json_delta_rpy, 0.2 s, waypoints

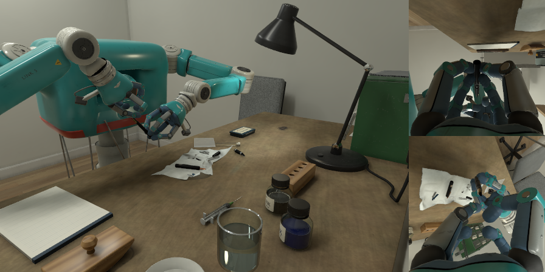R 357 -111 162, -4 63 -78, -5 78 63, 6, tips 0 0 123, 19 0 91, 0 20 91, -19 0 91. L 342 -62 91, -5 -88 -48, 73 29 -61, 11, tips 0 13 121, 12 0 121, 0 -12 121, -12 0 121. Camera 930 -500 315, -63 72 -31, 75 66 -1

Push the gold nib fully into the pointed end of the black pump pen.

{"right": {"position": {"x": -1.9, "y": 1.5, "z": -8.3}, "thumb": {"thumb_x": 0.0, "thumb_y": -0.2, "thumb_z": 0.1}, "index": {"index_x": -0.1, "index_y": 0.0, "index_z": -0.1}, "middle": {"middle_x": 0.0, "middle_y": -0.1, "middle_z": 0.1}, "ring": {"ring_x": 0.5, "ring_y": 0.0, "ring_z": 0.6}}, "left": {"position": {"x": -0.1, "y": 0.0, "z": -0.1}, "grip": 0.00, "thumb": {"thumb_x": 1.0, "thumb_y": -17.5, "thumb_z": -11.7}, "index": {"index_x": -21.1, "index_y": 0.0, "index_z": -14.0}, "middle": {"middle_x": 4.0, "middle_y": 21.0, "middle_z": -14.0}, "ring": {"ring_x": 19.3, "ring_y": 0.0, "ring_z": -11.5}}}
